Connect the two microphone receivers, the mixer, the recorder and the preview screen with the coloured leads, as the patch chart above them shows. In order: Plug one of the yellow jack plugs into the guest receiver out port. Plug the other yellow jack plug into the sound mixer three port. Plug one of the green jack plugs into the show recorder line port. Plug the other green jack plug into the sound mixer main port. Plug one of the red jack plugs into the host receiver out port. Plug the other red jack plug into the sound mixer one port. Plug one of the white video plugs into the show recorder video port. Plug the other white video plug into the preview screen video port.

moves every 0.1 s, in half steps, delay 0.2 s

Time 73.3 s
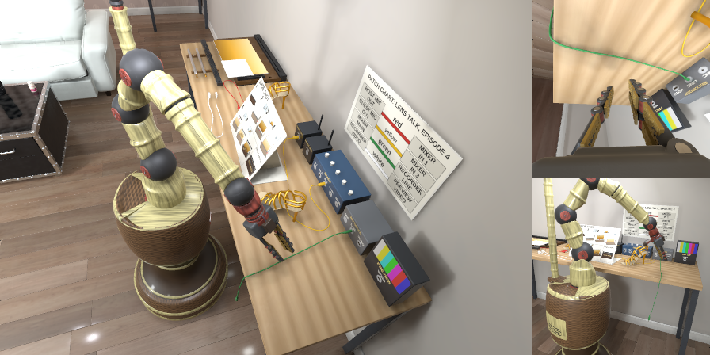C549 R536720360554581477561481577032e429611432

hold
hold
hold
hold
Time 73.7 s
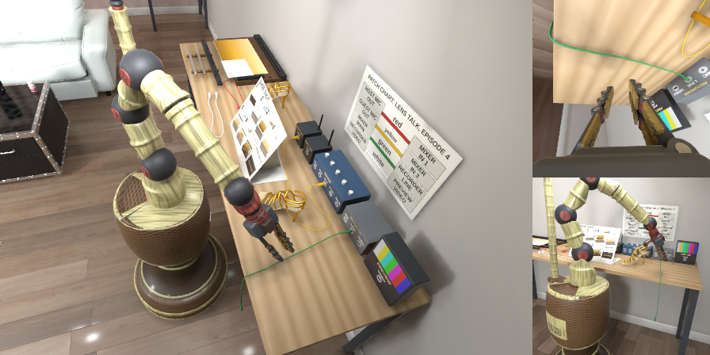C549 R536720360554581477561481577032e429611432

hold
hold
hold
hold
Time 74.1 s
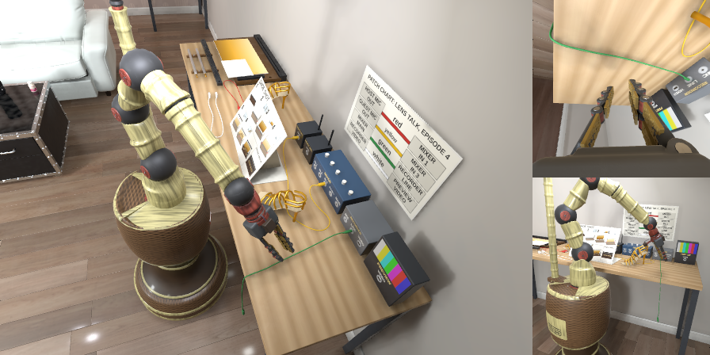C549 R536720360554581477561481577032e429611432

hold
hold
hold
hold
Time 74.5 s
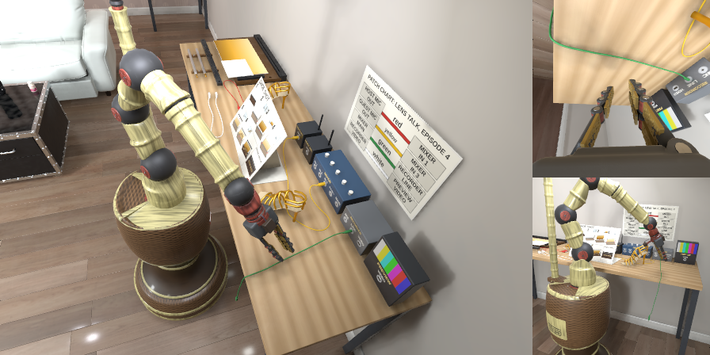C549 R536720360554581477561481577032e429611432

hold
hold
hold
hold
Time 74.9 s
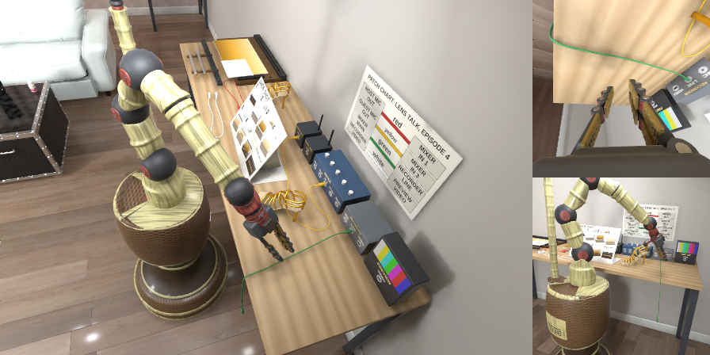C549 R536720360554581477561481577032e429611432

hold
hold
hold
hold
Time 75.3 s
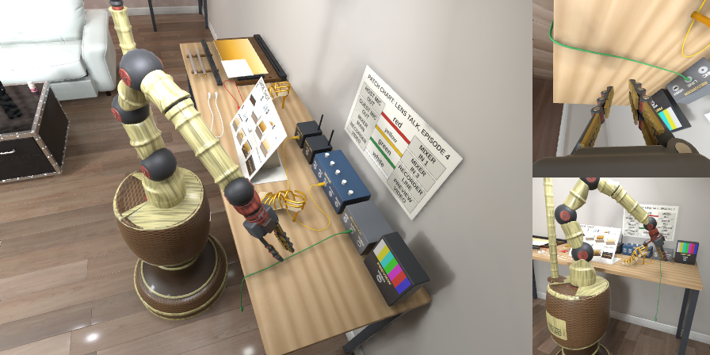C549 R536720360554581477561481577032e429611432

hold
hold
hold
hold
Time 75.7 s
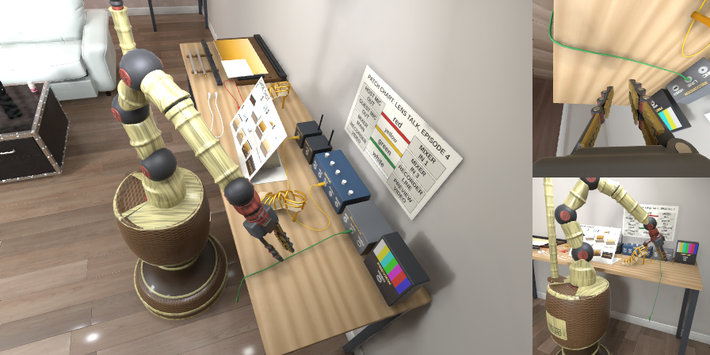C549 R536720360554581477561481577032e429611432

hold
R496498498
R494498496502502500500
R487498491504506498500
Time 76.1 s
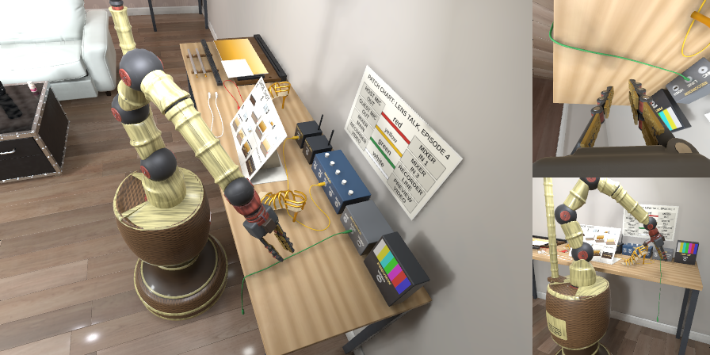C549 R536720360554581477561481577032e429611432

R483498485506508496500
R473500475508514496500
R462502464512520495500
R447506451518526493500
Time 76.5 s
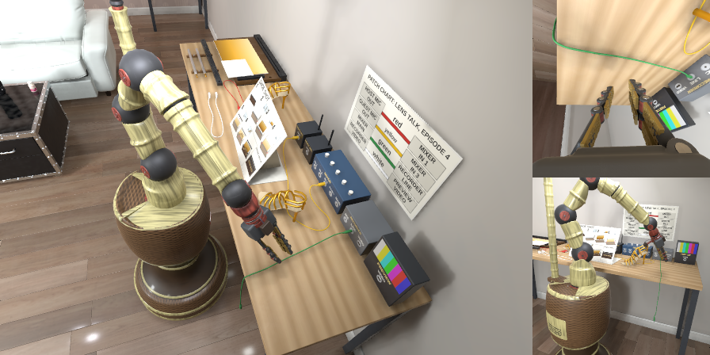C549 R534721358554581478563478574032e429611431

R439508439522532491500
R430510430525536489500
R424514428527540489500
R420518426531542488500
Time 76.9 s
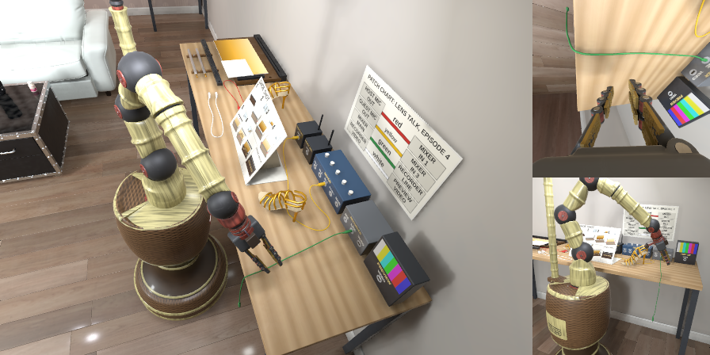C549 R522722346555581478575464555032e428612429

R420520428533544486500
R422530432535544486500
R423538442539544484500
R427546452543544482500
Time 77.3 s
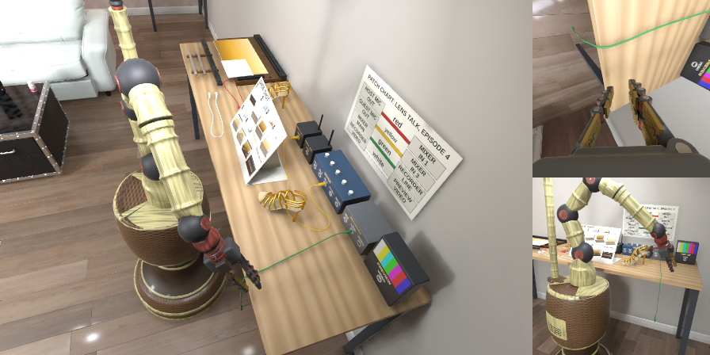C549 R508726333556580480582449526032e428614423

R432554462545542482500
R438564473549540479500
R443572481551540479500
R447582491553536479500
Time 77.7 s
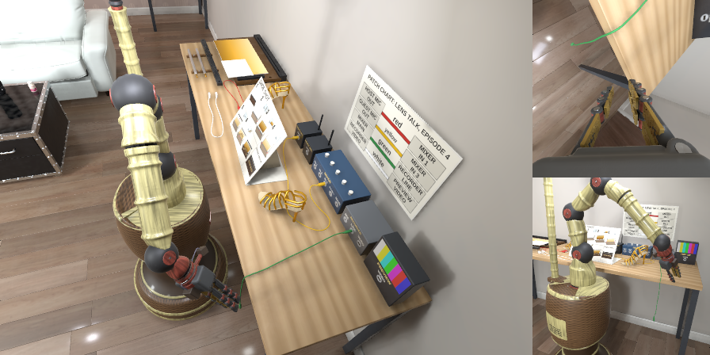C549 R493736322561578487576437483032e428618409

R454590500553532481500
R460600508553530483500
R465604512551528485500
R471608514549524487500
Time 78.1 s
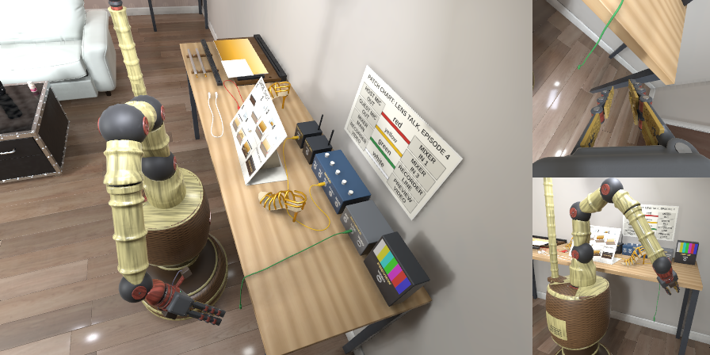C549 R482753319571570499557442441032e425627389

R477612517546522490500
R483616521544520492500
R485614525540518494500
R489608525536514494500
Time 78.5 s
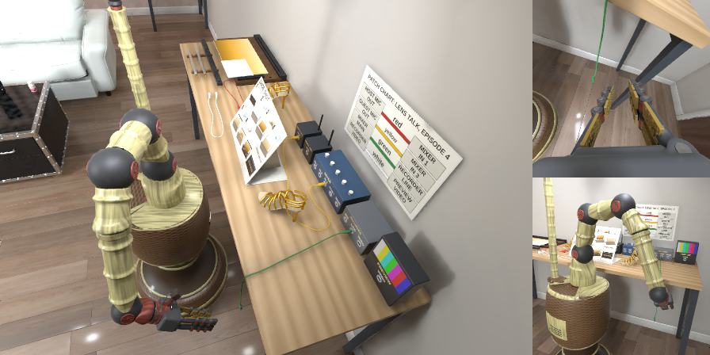C549 R476777322578561510539464415032e421645369

R491596522532512496500
R493582518526510499500
R495564516520508499500
R497546512514506499500
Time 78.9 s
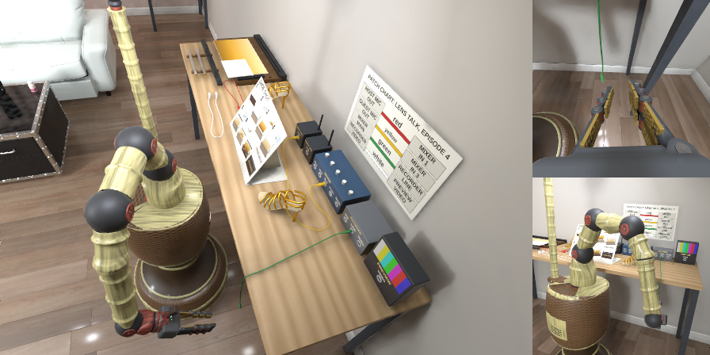C549 R474800326583553518528488405032e418667354

R498530508508504500500
R498516504504502500500
R498506504
hold
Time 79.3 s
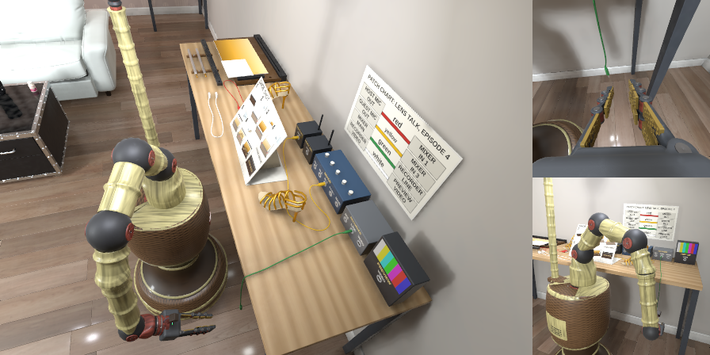C549 R473811329584550520524499403032e416678349

R500498502
hold
hold
hold
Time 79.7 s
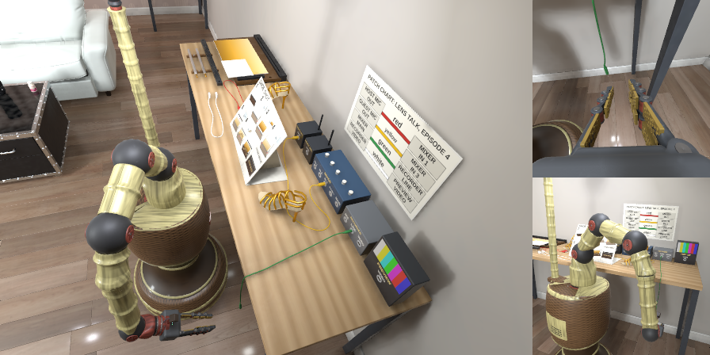C549 R473812329584550520524499403032e416679348

hold
hold
R502498502
hold
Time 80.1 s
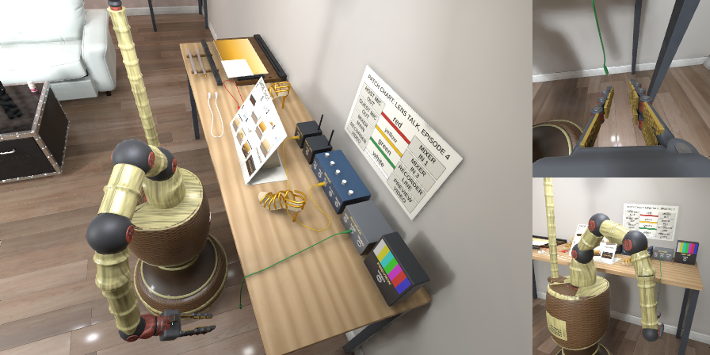C549 R473812329584550520524499403032e416679348

hold
R498496500
hold
hold
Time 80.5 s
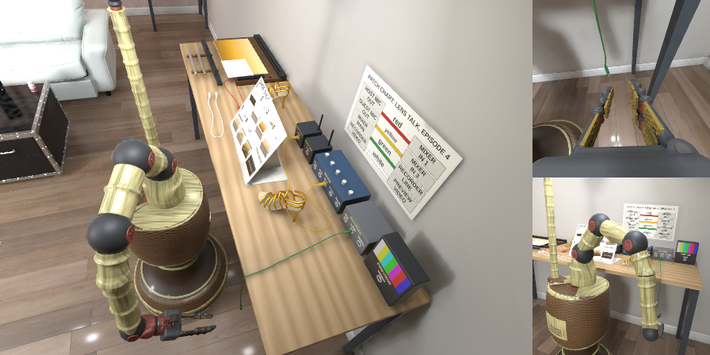C549 R473812329584550520524499403032e416679348

hold
hold
R500498502502500500495
R502498504502500498500
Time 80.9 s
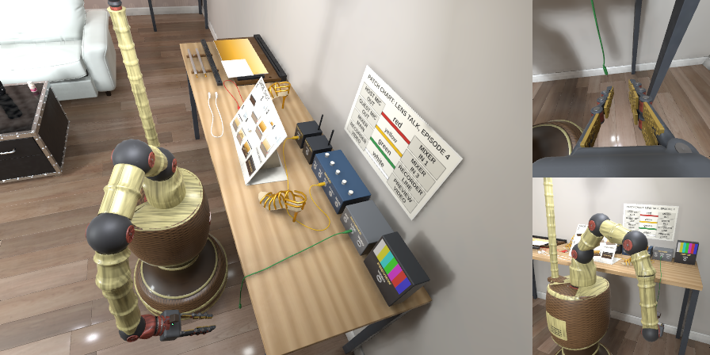C549 R473812329584550520524499403032e416679348

R504500506500500496500
R507502510500500492500
R511506515501498488500
R515512521503498484500
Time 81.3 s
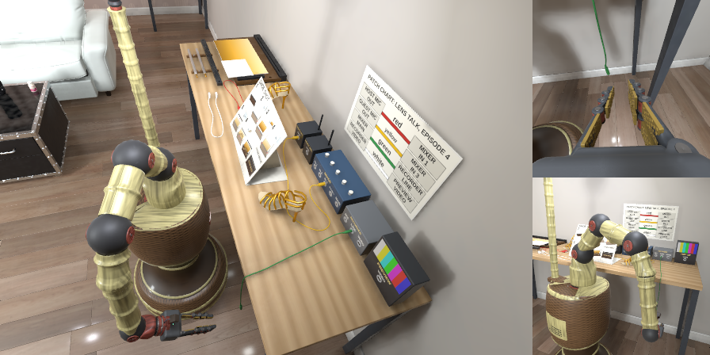C549 R473813329585549521524500403027e416680348

R523516527503498478500
R528518533503498472500
R534522538502498468500
R538524540504498466500
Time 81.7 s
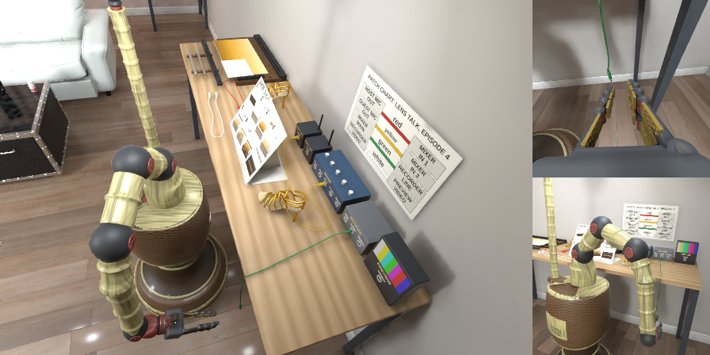C549 R477815333589539523526499403027e416689346

R544522542504498466500
R546520540502500470500
R550516535503500476500
R550510529503500480500
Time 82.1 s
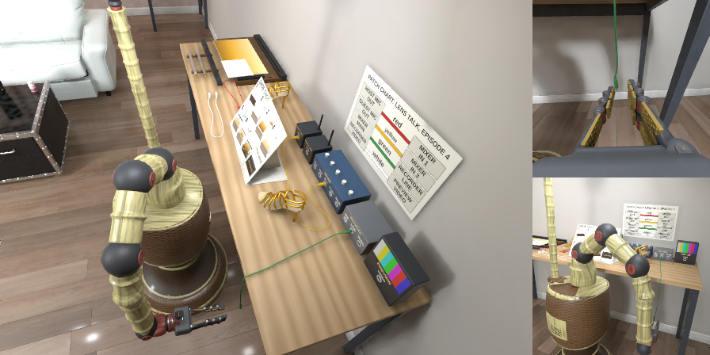C549 R485820341595516526527495404027e419708344

R547504522501500486500
R539502518
R529498511500502496500
R519498509
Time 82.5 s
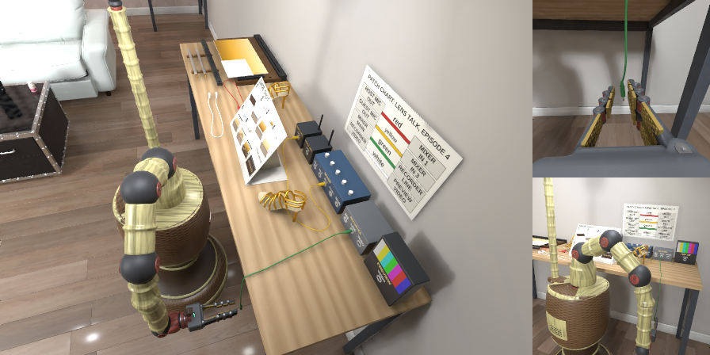C549 R495823347596501527527493404027e428720345

R510498505
R504496502
hold
hold
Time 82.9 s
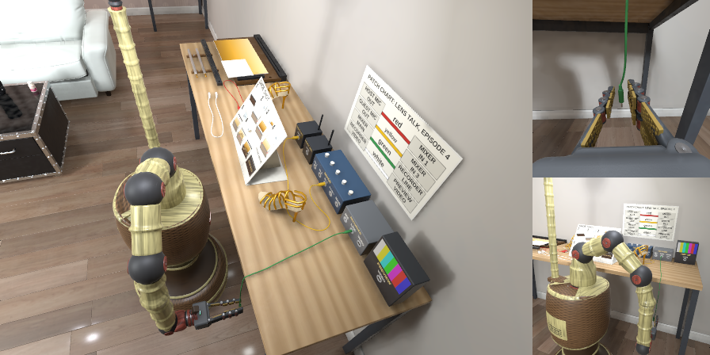C549 R501824349596499527526492404027e432721346

hold
hold
hold
hold
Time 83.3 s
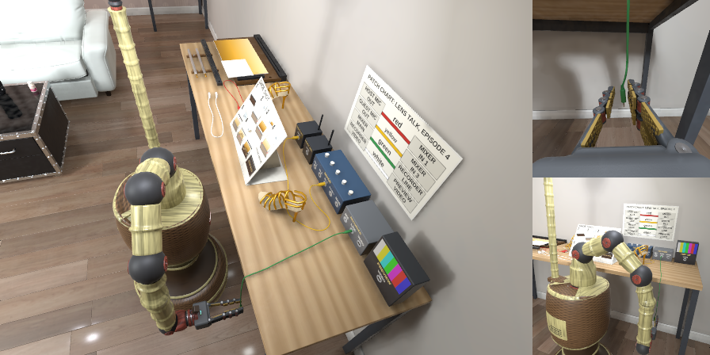C549 R501824349596500526526492404027e432721346

hold
hold
hold
hold
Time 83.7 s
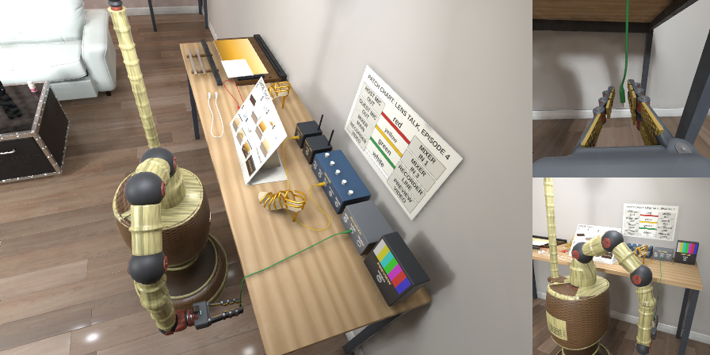C549 R501824349596500526526492404027e432721346

hold
hold
R500494500
R500492498
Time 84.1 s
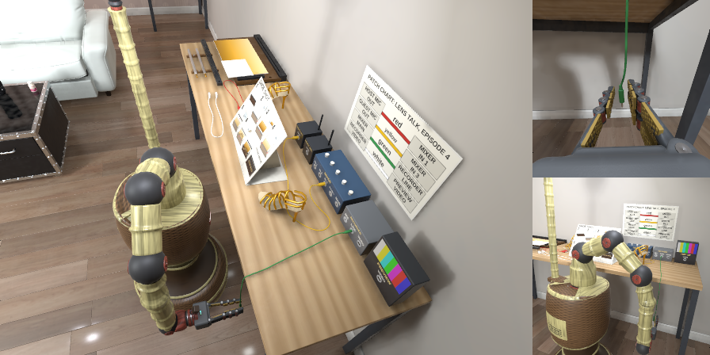C549 R501824349596500526526492404027e432721346

hold
hold
hold
hold
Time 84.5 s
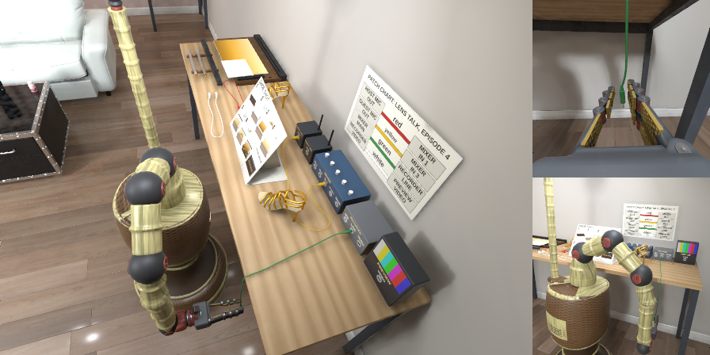C549 R501823348596500526526492404027e432721345

hold
hold
hold
R500496500500500500474
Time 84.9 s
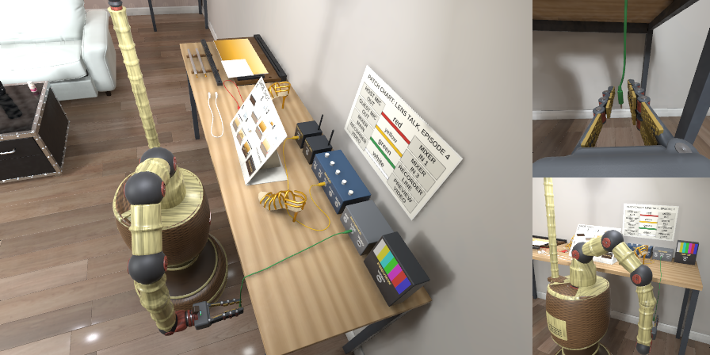C549 R501823348596500526526492404027e432721345

hold
hold
hold
hold
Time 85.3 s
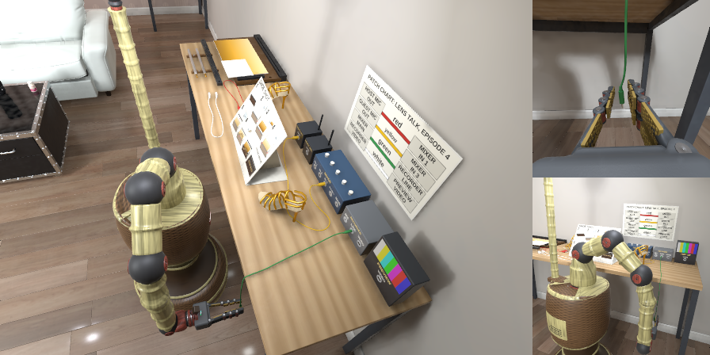C549 R501823348596500526526492404027e432721345

hold
hold
hold
hold
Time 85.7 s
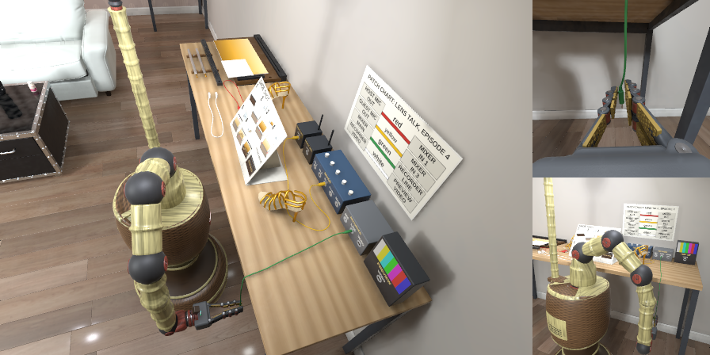C549 R501823348596500526526492404011e432721345

hold
hold
hold
hold
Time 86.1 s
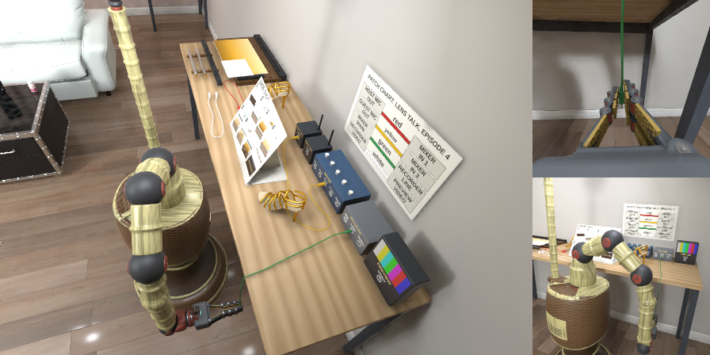C549 R501823348596500526526492404009e432721345

R496496500
R492492496498500502500
R485488491498500504500
R477482483494500506500
R469474476493500510500
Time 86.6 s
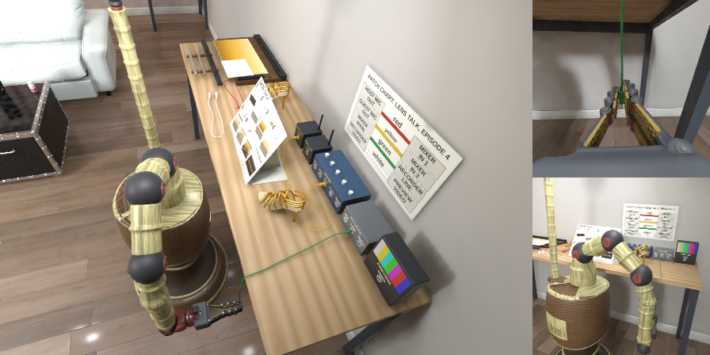C549 R500823348596500526526492404009e432720345

R458462466489500517500
R452448458485500521500
R449432453479502523500
R451418451475500525500
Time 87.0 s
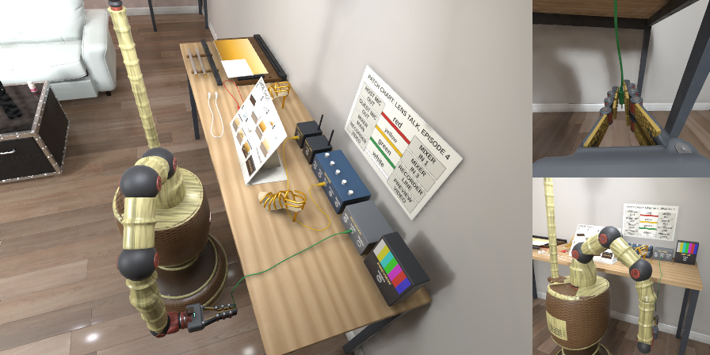C549 R494818343596509525526490404009e426710345

R455404450471498526500
R463394452469496526500
R474386457467496524500e500358568
R484382461465494524500
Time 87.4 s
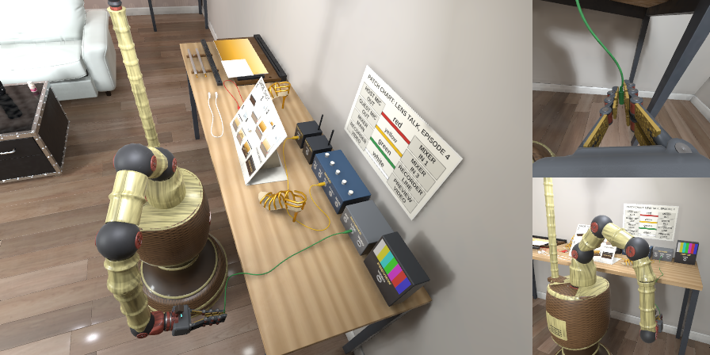C549 R484803333593530520527478406009e420682349

R492380468461492524500
R500380470459490522500
R507382474457486522500
R513386477455484522500
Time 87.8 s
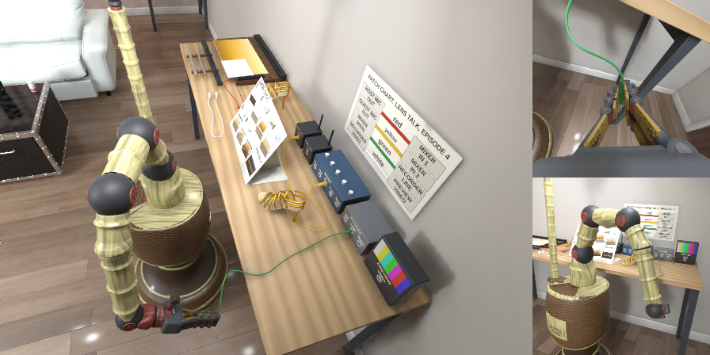C549 R480776324584553511537458417009e421646370

R519390485453480523500
R528396491451478521500
R536400496449474521500
R542410504449470523500
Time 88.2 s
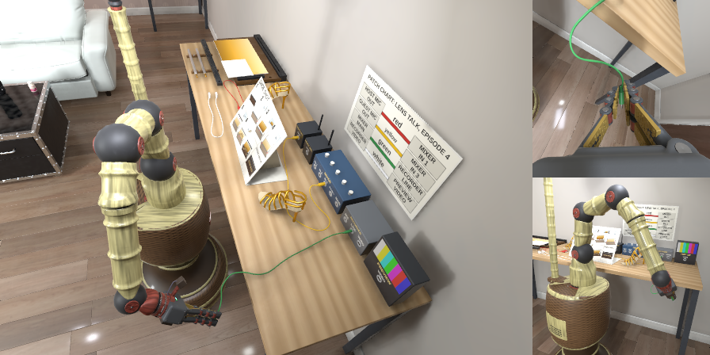C549 R482757320575566502552443436009e425631385

R547418512449466523500
R553426519451462523500
R558434527453460521500
R562442535455458520500
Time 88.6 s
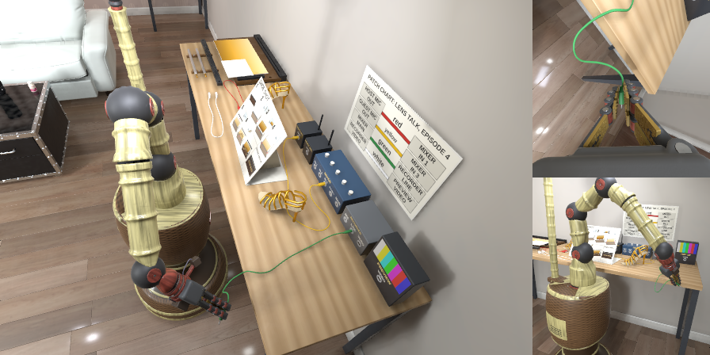C549 R491738320564576489572436472009e428619405

R566452545459458520500
R569460550463456520500
R571466556465454520500
R571472560469454518500
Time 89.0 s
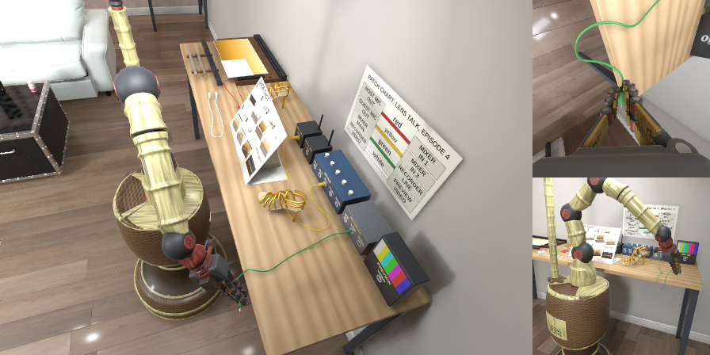C549 R504726326555581481583447515009e429614419

R573476564471454518500
R574480566473454517500
R574484568475452517500
R574486570477452517500
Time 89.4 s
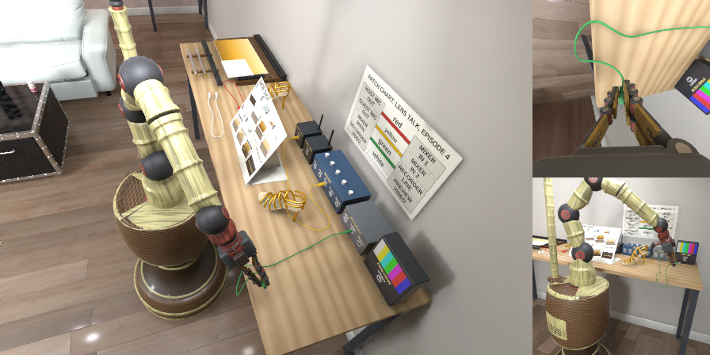C549 R520721338550584478579467552009e431612425

R576488572481454519500
R576490574483454519500
R576492574485454521500
R574494576487454521500
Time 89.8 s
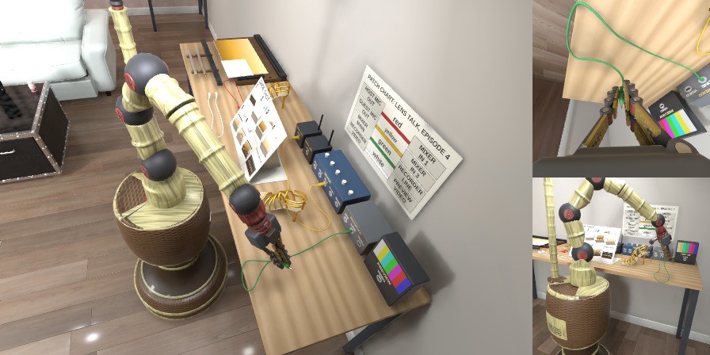C549 R536718352544587479559489580009e435610426

R576496578489456523500
R576500578493456522500
R574502580497456524500
R572504582501458524500
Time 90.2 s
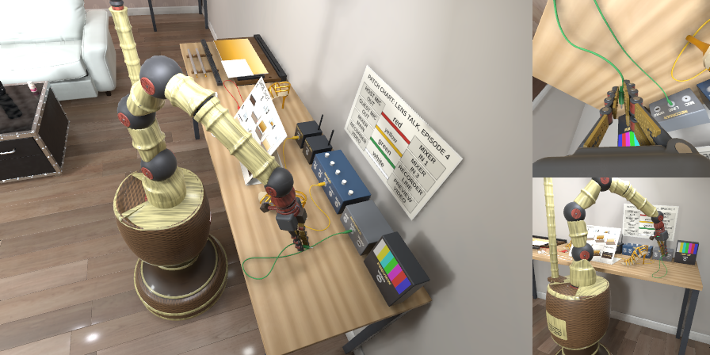C549 R552718367535592483531506595009e445611425

R571508584503460524500
R565514589503460524500
R557518593505462522500
R545524598507468520500
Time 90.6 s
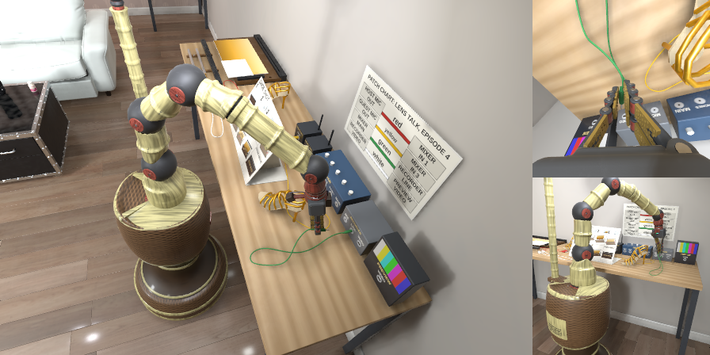C549 R570720386519598492496509599009e466617424

R533530596507474516500
R521534591505480514500
R510536580505488510500
R505534564502492508500
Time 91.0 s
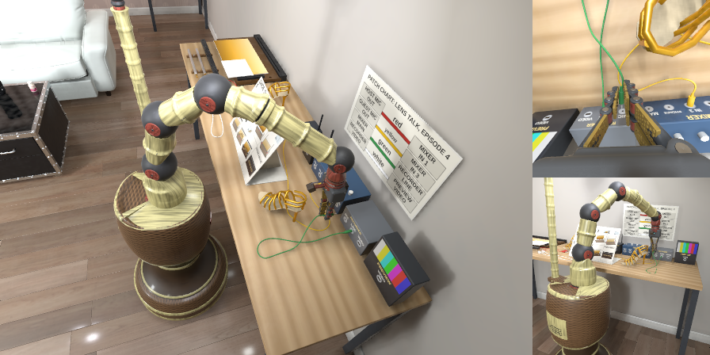C549 R579725403507600497475504597009e477622426

R504530546
R504524530500498502500
R503516516
R502508506
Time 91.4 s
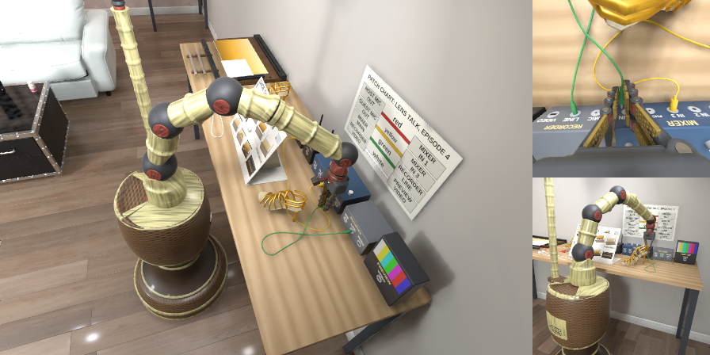C549 R582733418501600499468501595009e485626431

R500502502
hold
hold
hold
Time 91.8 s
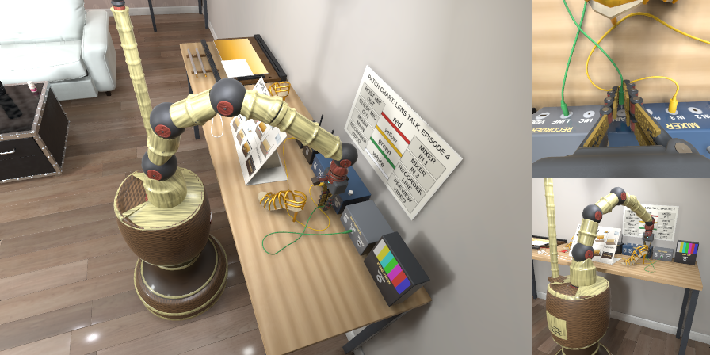C549 R583735420501600499468501595009e486627431

hold
hold
hold
R496496498
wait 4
